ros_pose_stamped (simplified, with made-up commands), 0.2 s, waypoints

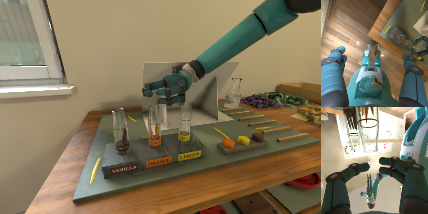R 397 -268 205, -8 98 -19, -100 -8 1, 19, tips 0 -19 129, 12 17 131, -12 17 130. L 439 -22 429, 1 0 -100, 0 -100 0, 126, tips 0 75 145, 12 -74 147, -12 -74 147. Base. Head -46 21. Camera 173 -67 294, 65 -67 -36, -72 -70 0
right_pose: {position: {x: 0.3965, y: -0.2682, z: 0.2045}, orientation: {x: -0.566, y: 0.527, z: 0.469, w: 0.428}}
right_gripper: {position: 0.0188}
right_thumb: {thumb_x: 0.0000, thumb_y: -0.0190, thumb_z: 0.1292}
right_index: {index_x: 0.0115, index_y: 0.0169, index_z: 0.1305}
right_middle: {middle_x: -0.0115, middle_y: 0.0168, middle_z: 0.1303}
left_pose: {position: {x: 0.4394, y: -0.0216, z: 0.4285}, orientation: {x: -1.000, y: 0.000, z: -0.003, w: 0.001}}
left_gripper: {position: 0.1261}
left_thumb: {thumb_x: 0.0000, thumb_y: 0.0751, thumb_z: 0.1454}
left_index: {index_x: 0.0115, index_y: -0.0740, index_z: 0.1466}
left_middle: {middle_x: -0.0115, middle_y: -0.0740, middle_z: 0.1466}
base: {forward: 0.0000, left: 0.0000, turn_left: 0.000}
head: {pan: -0.799, tilt: 0.368}

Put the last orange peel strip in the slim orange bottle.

right_pose: {position: {x: 0.3965, y: -0.2682, z: 0.2046}, orientation: {x: -0.566, y: 0.527, z: 0.469, w: 0.428}}
right_gripper: {position: 0.0209}
right_thumb: {thumb_x: 0.0000, thumb_y: -0.0198, thumb_z: 0.1292}
right_index: {index_x: 0.0115, index_y: 0.0182, index_z: 0.1305}
right_middle: {middle_x: -0.0115, middle_y: 0.0182, middle_z: 0.1303}
left_pose: {position: {x: 0.4394, y: -0.0215, z: 0.4286}, orientation: {x: -1.000, y: 0.000, z: -0.003, w: 0.001}}
head: {pan: -0.797, tilt: 0.366}
